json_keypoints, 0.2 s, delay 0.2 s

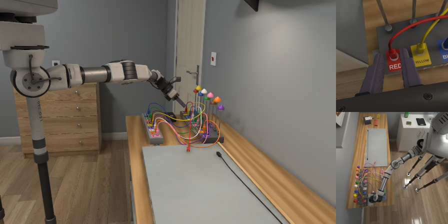R 660 696 77, 66 26 -71, 37 -93 0, 24. Base. Camera 837 -734 442, -18 95 -28, 98 19 3
{"arm": {"points": [581.3, 664.1, 161.7, 652.1, 716.0, 77.0, 668.3, 675.4, 77.0]}, "base": [0.0, 0.0, 0.000]}

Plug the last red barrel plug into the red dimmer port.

{"arm": {"points": [606.2, 594.5, 251.9, 652.5, 647.5, 152.3, 675.1, 610.1, 152.4]}, "base": [0.0, 0.1, 0.000]}
